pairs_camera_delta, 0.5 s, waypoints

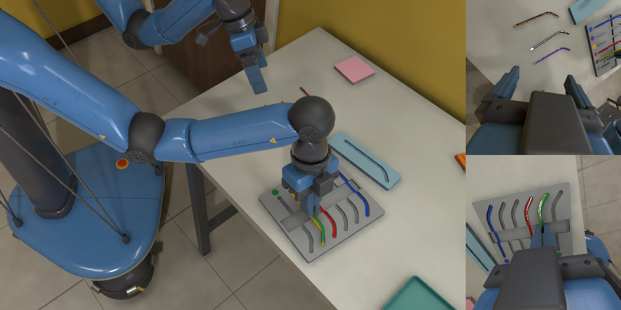R 151 101 844, 11 71 69, -84 44 -31, 5. L 61 -180 963, 36 70 62, -6 68 -73, 94. Camera 784, 0 -59 -81

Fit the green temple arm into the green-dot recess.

R: position x=-21 y=+14 z=-3 rotation rx=-0.1 ry=-0.2 rz=+0.2 grip=-5 | L: position x=+0 y=+0 z=+0
